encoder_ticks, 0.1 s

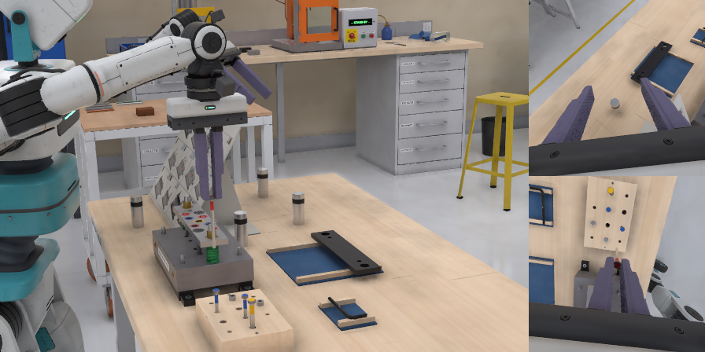R joints 121 58 -103 87 -75 104 -79, 470 -372 250, 1 -1 -100, -95 -31 0, 10. L joints 93 61 -65 114 81 -69 -153, 555 192 322, 67 -37 -64, -48 -88 0, 72. Torso joints 376. Base. Camera 557 -1681 636, 0 96 -27, 100 -1 -3
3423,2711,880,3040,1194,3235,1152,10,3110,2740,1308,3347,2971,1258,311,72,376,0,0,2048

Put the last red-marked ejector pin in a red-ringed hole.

3435,2675,896,3090,1235,3236,1242,0,3108,2741,1308,3348,2970,1260,311,72,377,0,0,2048
